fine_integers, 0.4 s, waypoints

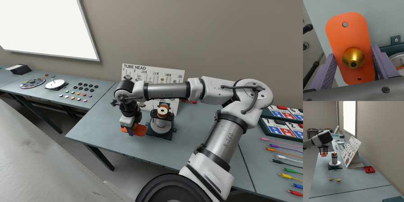R 447 249 111, 0 0 -100, 97 24 0, 58. Base. Camera 243 40 546, 65 35 -68, 47 -88 0
44692,24909,11094,19349,24719,68,5767,0,0,0

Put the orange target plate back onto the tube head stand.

55429,17272,21069,19333,24692,47,4771,-4,-4,1
